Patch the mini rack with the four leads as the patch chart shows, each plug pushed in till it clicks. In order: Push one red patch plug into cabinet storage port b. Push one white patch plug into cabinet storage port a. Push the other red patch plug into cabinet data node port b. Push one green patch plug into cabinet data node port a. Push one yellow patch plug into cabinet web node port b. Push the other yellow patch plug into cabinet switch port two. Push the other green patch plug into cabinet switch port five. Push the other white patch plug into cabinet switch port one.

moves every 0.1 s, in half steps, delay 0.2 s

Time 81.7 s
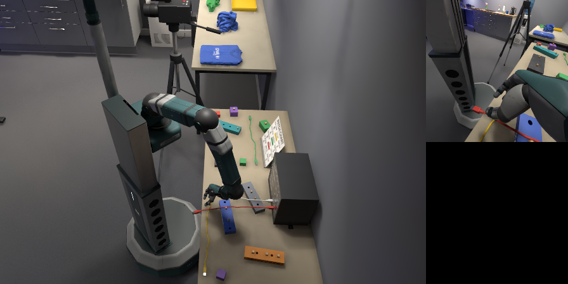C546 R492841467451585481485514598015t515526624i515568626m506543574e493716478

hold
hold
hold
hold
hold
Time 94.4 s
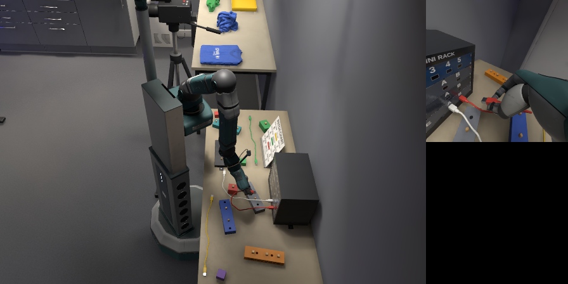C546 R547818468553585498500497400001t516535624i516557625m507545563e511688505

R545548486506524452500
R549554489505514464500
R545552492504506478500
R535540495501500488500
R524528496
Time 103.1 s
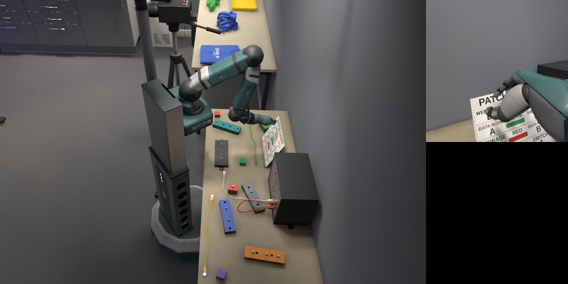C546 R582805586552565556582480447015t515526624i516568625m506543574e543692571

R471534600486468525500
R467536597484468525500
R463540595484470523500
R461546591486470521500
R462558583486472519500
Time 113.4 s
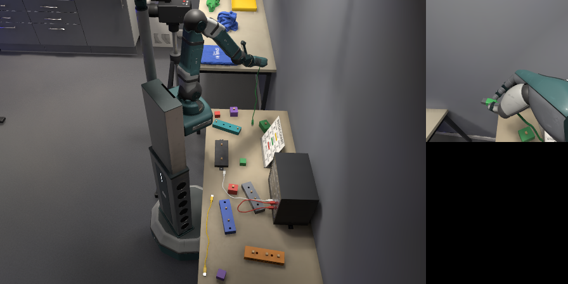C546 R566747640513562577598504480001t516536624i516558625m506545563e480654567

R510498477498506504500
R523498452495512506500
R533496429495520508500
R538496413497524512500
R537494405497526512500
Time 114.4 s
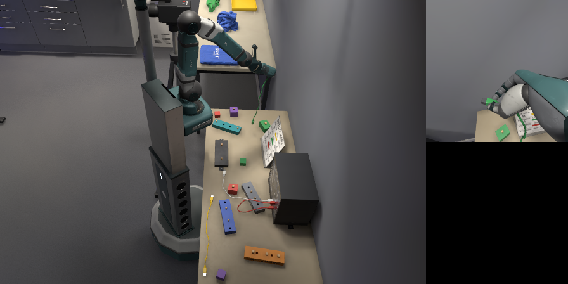C546 R578746605526569567584517449001t516536624i516558625m506545563e472653561

R510496392499528514500
R504494392499530514500
R498494391499530514500
R492496391499530514500
R488496390501530514500
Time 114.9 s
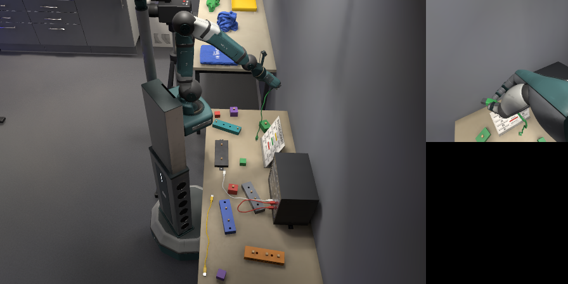C546 R580745578534573559566526429001t516536624i516558625m506545563e467653561

R482496392501530514500
R476496393501530514500
R472496395503530512500
R465496396503532514500
R459498398505532514500
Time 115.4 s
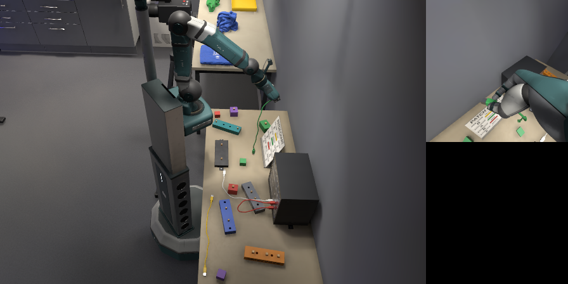C546 R576744554539576551543534416001t516536624i516558625m506545563e463653563

R453498399505532514500
R449498401505532514500
R443498404507532513500
R436500410507534513500
R430502413509534513500
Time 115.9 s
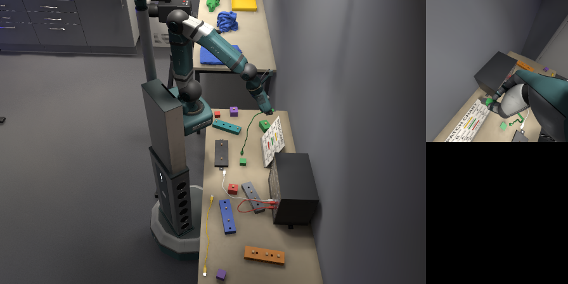C546 R565744529544579543513542410001t516536624i516558625m506545563e462654566

R428504415509534513500
R423504419509534513500
R417506426511534513500
R412510432511536513500
R407514437513536511500
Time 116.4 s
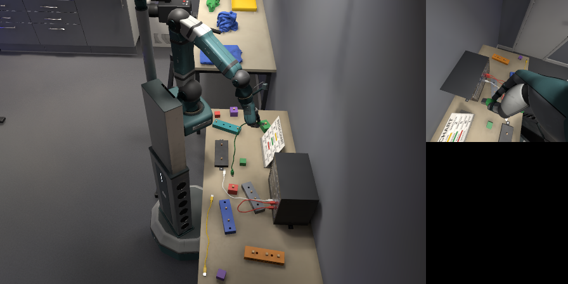C546 R547744508547581536480549415001t516536624i516558625m506545563e464654569

R407526443513536511500
R412540452511534509500
R427562463509526507500
R448582475506518505500t504529487i506470484
R480594482500506500500
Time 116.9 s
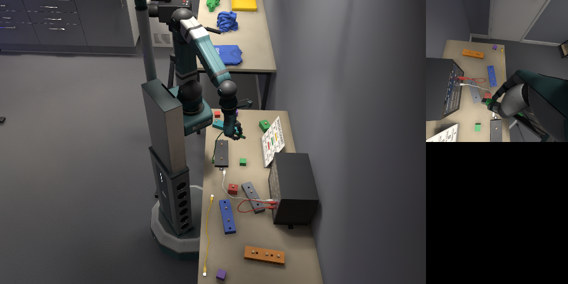C546 R525751494551581529451555433001t516536624i516558625m506545563e469653566

R508594483490496495500
R536582479479488490500
R559570475469482483500
R573558475464478481500
R579552473462478478500
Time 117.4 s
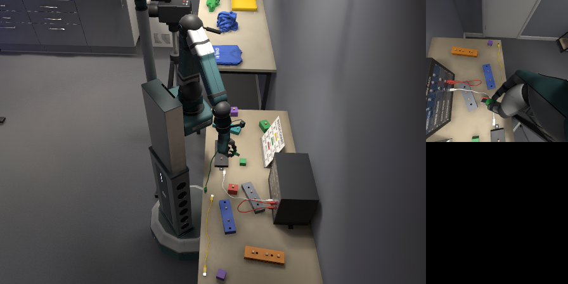C546 R527775489554581524454552428001t515536624i516558625m506545563e479654550

R575560473460478478500
R567570474460480480500
R553582473463482483500
R543590474465484487500
R534592475467486489500
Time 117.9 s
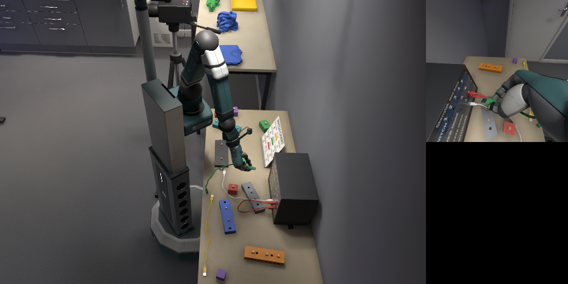C546 R546792481565576509478529407001t516536624i516558625m506545563e499665527

R530594477471488491500
R534596479476488494500
R538592483480490494500
R539580490486490495500
R537566493492492497500
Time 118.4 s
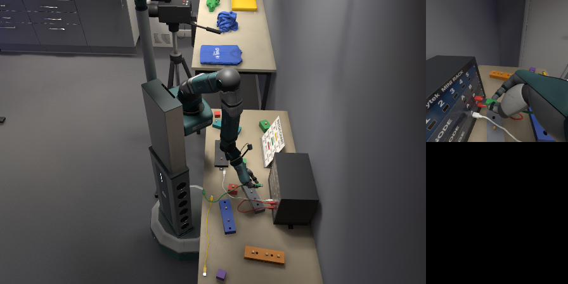C546 R556817474570572498492506400001t516536624i516558625m506545563e519694505

R528550497496494500500
R520534500498496500500
R510518499
hold
hold
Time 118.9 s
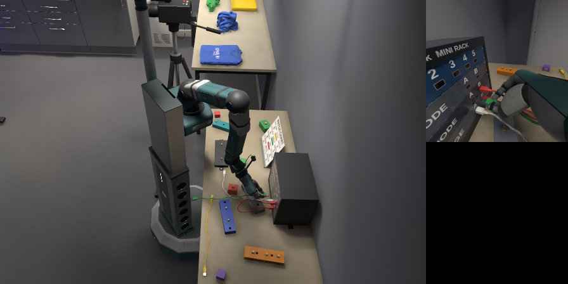C546 R563831473571570499498500400001t516536624i516558625m506545563e525708502

R500498500
hold
hold
hold
R502500500500500498500
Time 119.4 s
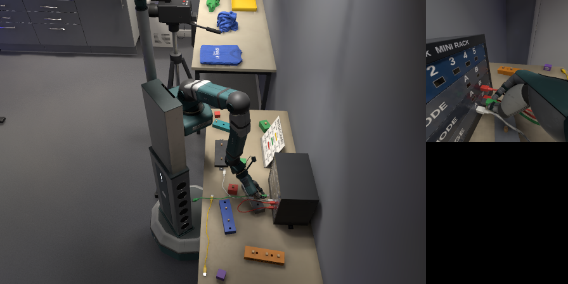C546 R564831473571570499498500400001t516536624i516558625m506545563e525708502

R512500501503502492500
R520502500503504488500
R522502500503502490500
R520502500
R516500499500498500500
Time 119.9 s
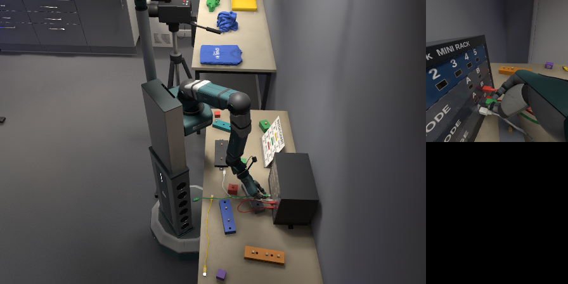C546 R567831473575566498496502400001t515536624i516558625m506545563e527710503

R510500501500498500500
R506498499
R504500496
R504500496
R506500499
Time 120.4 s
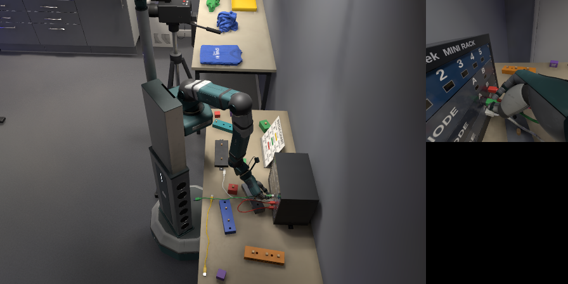C546 R570831473576565499497502400001t515536624i516558625m506545563e528710503

hold
hold
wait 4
Rt506529487
hold
hold
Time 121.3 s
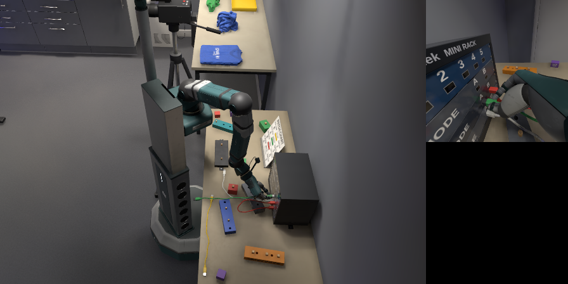C546 R570831473576565500497503400001t515536624i516558625m506545563e528710503

Rt507539478i508461475
R504500500t508541476i510459473
R508498503500498500500t508542475i510459472
R512496505
R514498503500498500500
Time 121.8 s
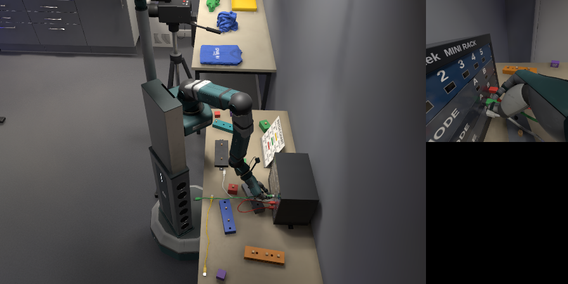C546 R571831473576565500497503400000t515536624i516558625m506545563e528710504

R514500503500498500500
R518500504
R522500504500496500500
R526500504
R526500506500496500500t509539477i511457471
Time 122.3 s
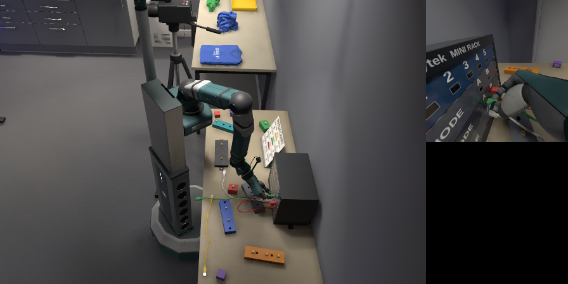C546 R572830473576565501499503400000t515538623i516559625m506545563e529710505

R522500504t508540476i510457472
hold
hold
R508502499498500498500t505521491i505475490
R498502498498502498500t501500500i500499500
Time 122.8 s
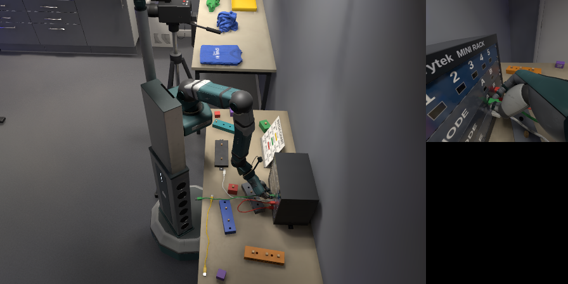C546 R574830474575566502500503400000t512539622i515561626m506545563e529709505

R500502498t500498500i500502500
R500502500t500497500i500504500
R492492499500502500500t501491500i500509499m500500502
R482480498t502489501m500497504
R472470499500504500500t502491501i499503500m500500505
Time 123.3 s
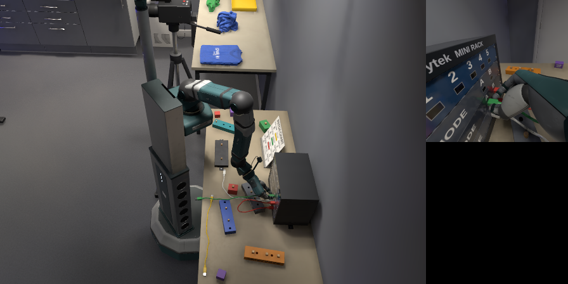C546 R572829473576565500498502400009t513531623i515567625m506545564e528709505

R468464501500506500500t502496501m500500506
R470466503i500498500m500500506
R474470502500504500500t501501500m500500502
R480478500500504500500m500500502
R486484501m500500502
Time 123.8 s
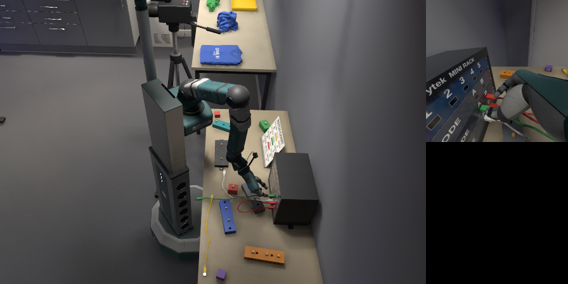C546 R565821473576565497494502400015t515525624i515568625m507543571e523701505

Rm500500502
R498498500m500500502
Rm500500502
hold
R498496500
R488476501500500502500
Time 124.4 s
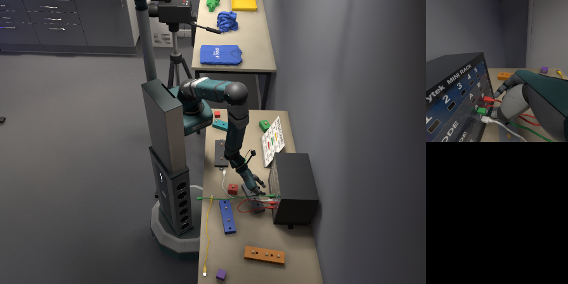C546 R563819473576565496493502400015t515526624i515568625m507543574e522699505

R476454500499500508500
R466440501498494524500
R466436501498484538500
R474448500498476544500
R482462498500472546500
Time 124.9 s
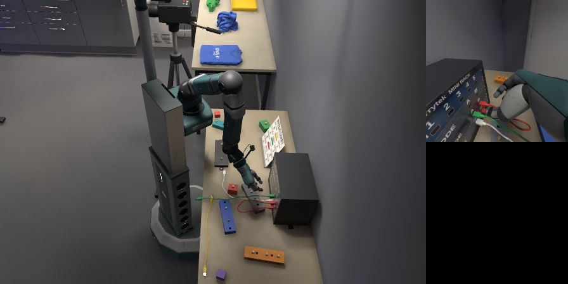C546 R556808473564576499498500400015t515526624i515568625m507543574e513682512

R488472497500468546500
R490474497502466544500
R490476497502464542500
R490478499504462541500
R492480499506460539500
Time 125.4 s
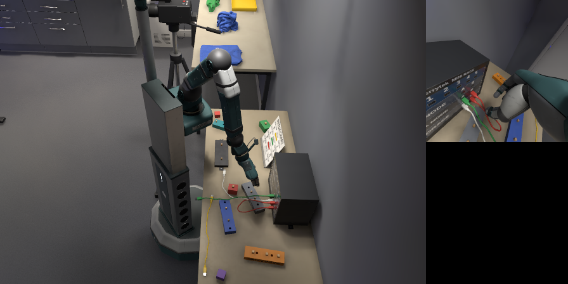C546 R551800473527596513527505404015t515526624i515568625m507543574e503669522

R492480497507458537500
R492482499507458535500
R492484499509458533500
R494484499511456531500
R494484499511454529500
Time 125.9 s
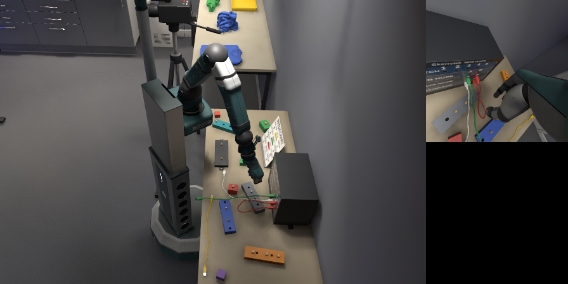C546 R547795473487597522557525422015t515526624i515568625m507543574e501667524

R492486501514454527500
R492486503514456525500
R494486501514460521500
R494490501512464517500
R496494502509472511500
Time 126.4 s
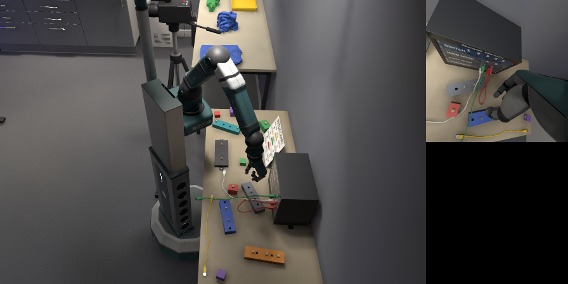C546 R544791473456587520574549454015t515526624i515568625m507543574e504670522

R496494502507482509500
hold
R500498500502498502500
hold
hold
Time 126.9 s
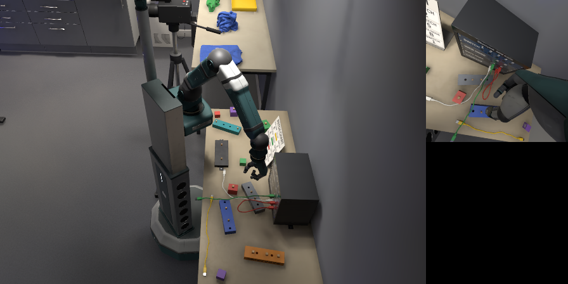C546 R543790474447583518577556468015t515526624i515568625m507543574e505671521

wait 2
B500500501
B496500503
B491500508
B487500515
B482499523
B477499527
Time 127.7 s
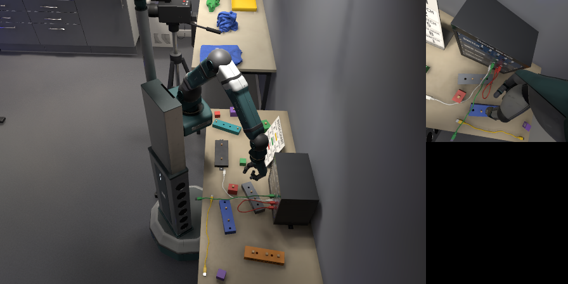C546 R541790473447583518577556469015t515526624i515568625m507543574e503671519

R500500500 B473499533
B468498538
B464498543
B459497546
B456497548
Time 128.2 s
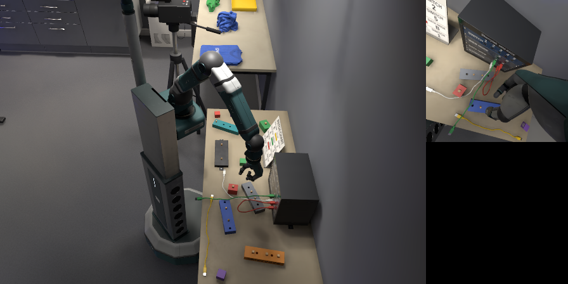C546 R536790472445583513579556475015t515526624i515568625m507543574e493671514

R500500500 B452496550
B449496551
R500500500500498500500 B445495553
B441495554
B438495554
